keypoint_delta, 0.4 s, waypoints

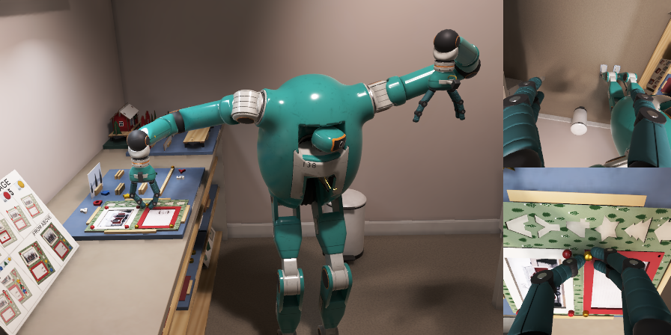R -395 701 1519, 0 100 0, 100 0 6, 9, tips 0 -11 145, 12 13 147, -12 17 147. L 587 410 1490, 0 100 0, -99 0 -13, 126, tips 0 75 145, 12 -74 147, -12 -74 147. Base. Camera 745, -1 35 93, 100 3 0

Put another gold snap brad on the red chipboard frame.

R500501500495500500504500500t500499500i500501500m500501500 L500500500 B500500500
